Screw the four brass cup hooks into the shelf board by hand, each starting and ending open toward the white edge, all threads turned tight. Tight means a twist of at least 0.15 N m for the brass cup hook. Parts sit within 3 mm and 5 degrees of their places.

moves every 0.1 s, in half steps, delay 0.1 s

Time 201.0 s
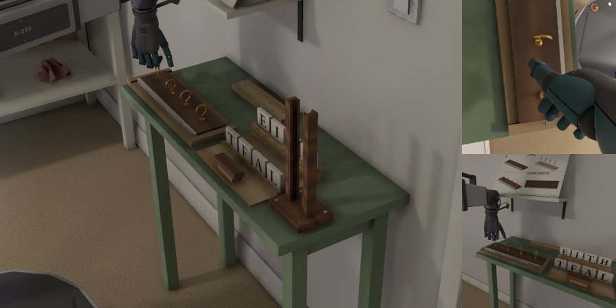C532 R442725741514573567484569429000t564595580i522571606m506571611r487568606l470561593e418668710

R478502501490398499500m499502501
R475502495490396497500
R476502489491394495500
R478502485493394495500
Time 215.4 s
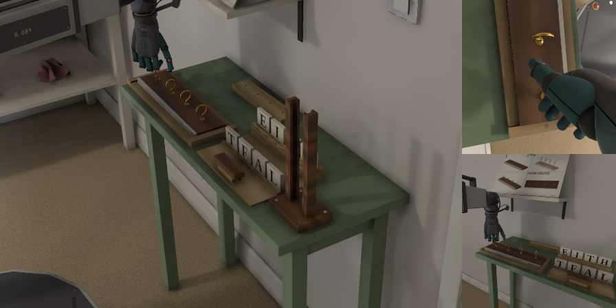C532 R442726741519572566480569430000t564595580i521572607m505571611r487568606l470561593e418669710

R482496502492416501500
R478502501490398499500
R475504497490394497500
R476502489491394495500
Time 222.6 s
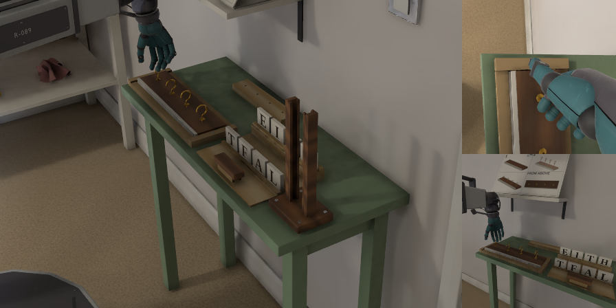C532 R437731722496581442527557578000t564595580i523571606m505572611r487568606l470561593e417673711

R483508510507580505500m500501501
R482502514509598505500
R484500518509602505500
R489500522509602505500
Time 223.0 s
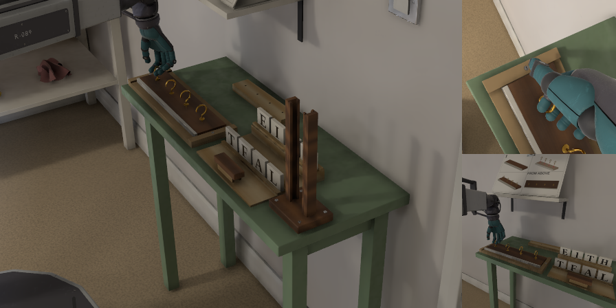C532 R432733725464583458565555553000t564595580i523571606m504573612r487568606l470561593e418674711

R493500523509602505500i499500500
R497498525507602505500
R501498526507602507500m501500501
R507498525505602507500m502500501
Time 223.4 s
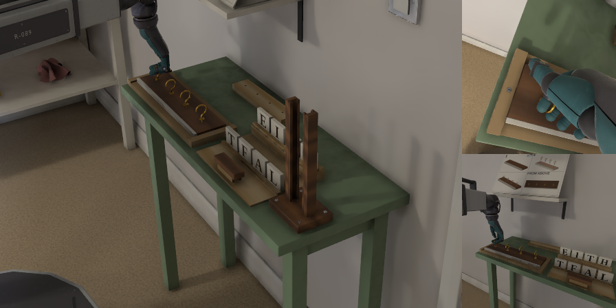C532 R430733732444583500583556497000t564595580i523570606m504573612r487568606l470561593e418674711

R513498525505602507500i499500501m502500500
R517498522507602507500
R520498518507602509500i499500501
R524498513509602509500m502499500
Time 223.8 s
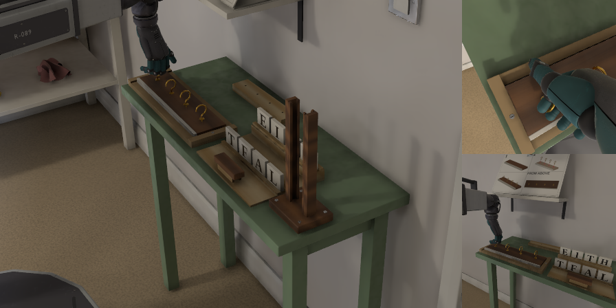C532 R433732738458579543556561444000t564595580i523570606m505574612r487568606l470561593e419674712

R527500509511604505500
R529500504510602503500i499501500m501498499
R528498500510602503500
R528498495510602501500m501497499
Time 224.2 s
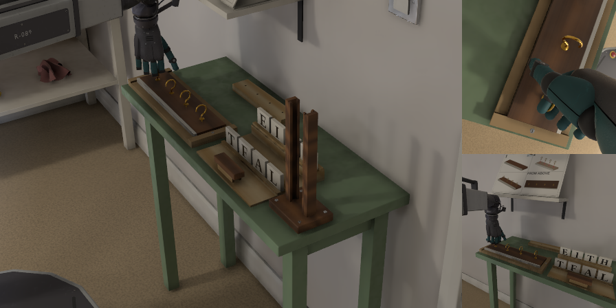C532 R439732741499575566501566425000t564595580i522570606m505574613r487568606l470561593e418674711

R523500491510590501500i499502500m501497499
R510502497504530499500m501496499
R498500502500472500500m501496498
R497490504500466500500
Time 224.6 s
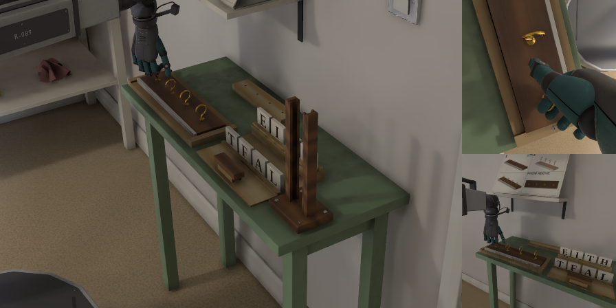C532 R443731740526573564471569433000t564595580i522570605m505573612r487568606l470561593e418674710

R500476502i499502501
R502470498500496500500
R500474498498492500500i500499500
R492484501496456499500i501499500m499501501
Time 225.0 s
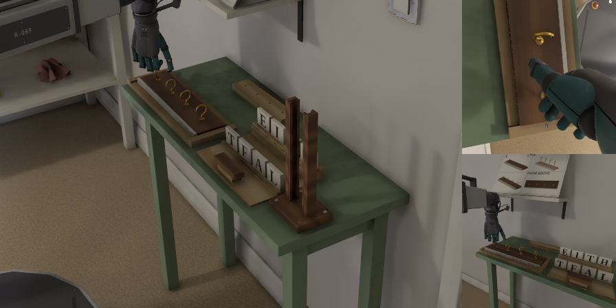C532 R442727741518573566480569430000t564595580i521572606m506571611r487568606l470561593e418669710

R482496502494416499500m499502501
R478502499492398499500i501499500
R475504495490394497500
R477502491489394495500
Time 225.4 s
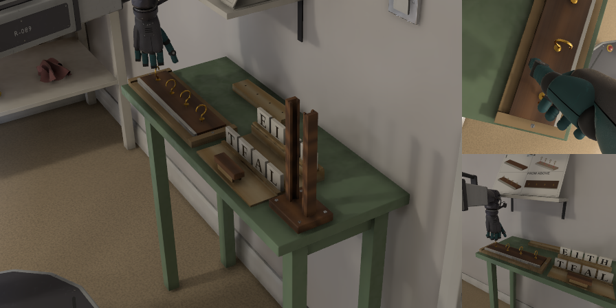C532 R437726741479576561525565428000t564595580i522571606m505572611r487568606l470561593e419669711

R478502485491394493500
R481502480493394493500
R485504476495394493500
R491502473495394493500
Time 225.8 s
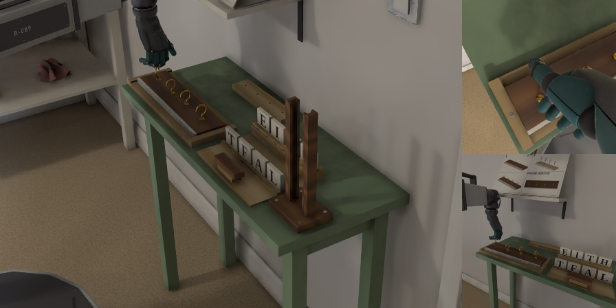C532 R431727736447581524574558465000t564595580i522571606m505572611r487568606l470561593e418669712

R494502472495394495500
R503500473495394495500
R509500473493394495500
R513500472491394495500
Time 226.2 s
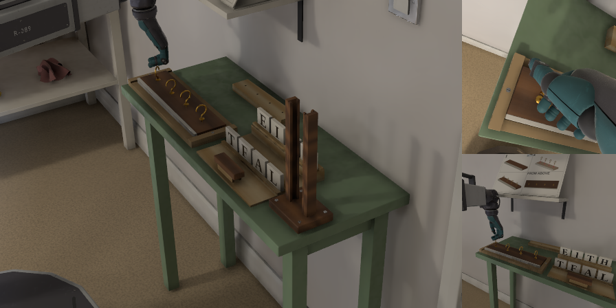C532 R430727729450584478579554527000t564595580i522571606m505572611r487568606l470561593e417669711

R515500476491394495500
R520500479491394495500
R522498483491402495500
R517498490494438497500
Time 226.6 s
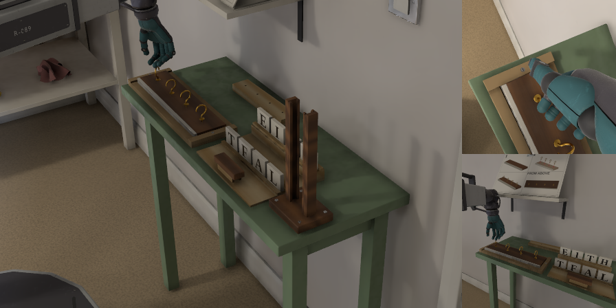C532 R435727723486582445540556573000t564595580i522571606m505572611r487568606l470561593e417669710

hold
hold
hold
R500512500
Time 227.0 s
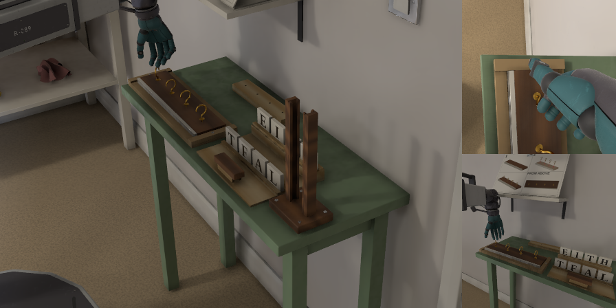C532 R437727722497581442527557578000t564595580i522571606m505572611r487568606l470561593e417669711

R500526500
R502530498
R502524500500506500500
R493516505504542503500
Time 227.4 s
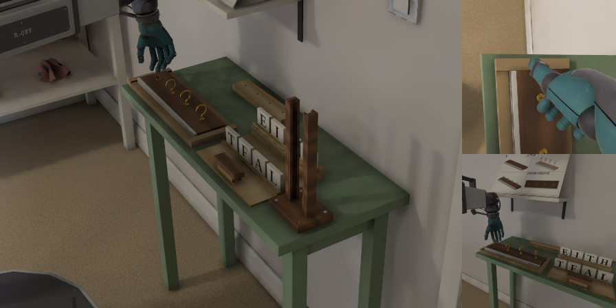C532 R437732722496581442527557577000t564595580i522571606m505572611r487568606l470561593e417673711

R483508510509580505500
R481502512509598505500m500501501
R484500516509600505500
R489500522509602505500
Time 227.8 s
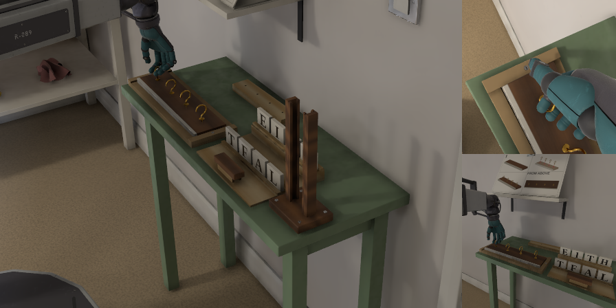C532 R432734725464583458565555553000t564595580i523570606m504573612r487568606l470561593e417674711

R493500523509602505500
R497498527509604505500
R501498526507604507500i499501499
R507498525505602507500m502501500
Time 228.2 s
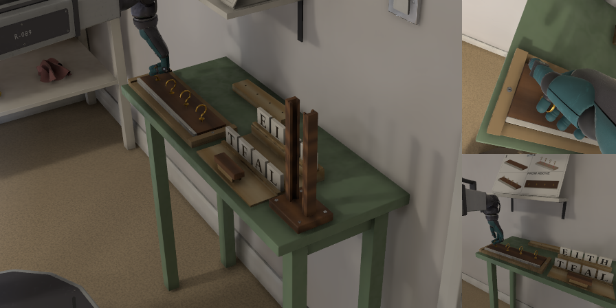C532 R430733732444583501583556497000t564595580i523570606m504573612r487568606l470561593e417674711

R513498525505602507500i498501499
R519498520505602507500
R522498517507602507500
R526498513509602507500i499500501
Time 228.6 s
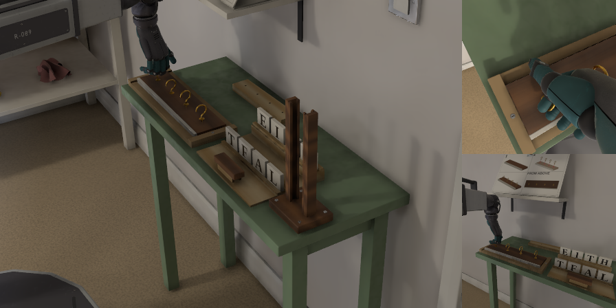C532 R433733739458579543556561443000t564595580i522571605m505574612r487568606l470561593e419674712

R527498507511602507500m501499500
R526498501511602505500
R528498496510602501500
R525498493510602501500m501498500
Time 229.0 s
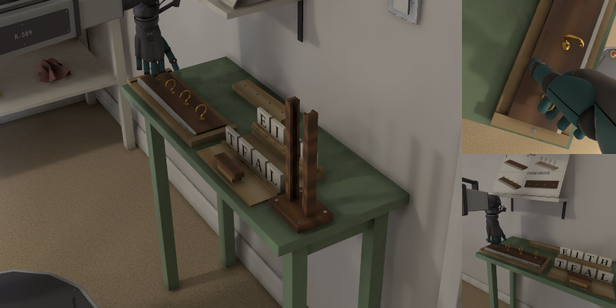C532 R441732741506574567494567426000t564595580i522570606m505574612r487568606l470561593e418674710

R523498491508592501500
R510500497502532500500i499502501m501498499
R496500502498472500500m501497499
R494490503498464500500m501497498
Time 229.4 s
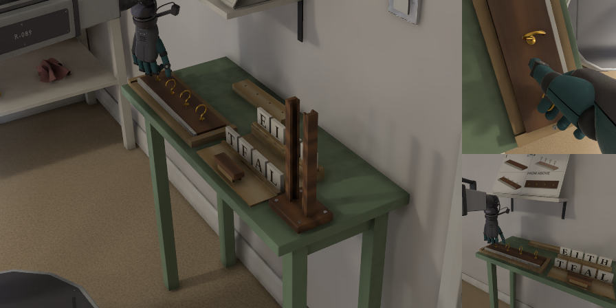C532 R443732740526572564472569434000t564595580i522570606m505574613r487568606l470561593e418674710

R500476500
R502470500
R500474498500492500500i501500500
R492486501496456501500i501499499m499501500
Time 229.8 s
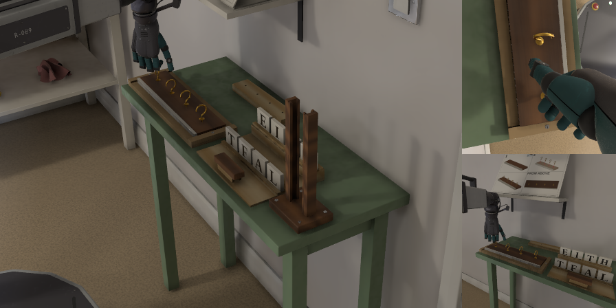C532 R442727741518573566480569430000t564595580i521572607m506571611r487568606l470561593e418670710

R482496502494418499500m499501501
R478502501492398499500
R475502495490394497500m500501501
R476502489489394495500
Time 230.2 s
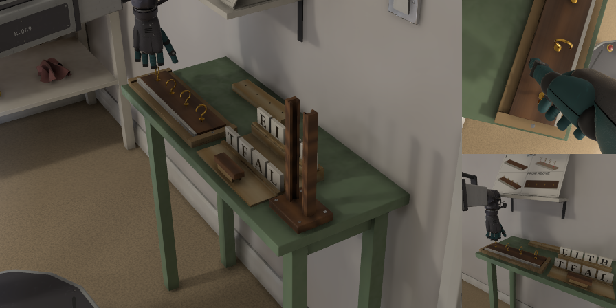C532 R437726741479576561525565428000t564595580i522571606m505572612r487568606l470561593e419669711

R478504485491394493500
R481504480493394493500
R485502476495392493500
R491502473497392492500
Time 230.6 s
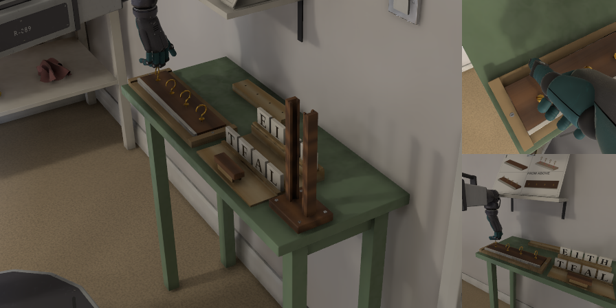C532 R431727736447581525573558465000t564595580i522571606m505573612r487568606l470561593e418669712

R494502472495394495500
R502500471493396495500
R507500473493394495500
R511500474491394495500
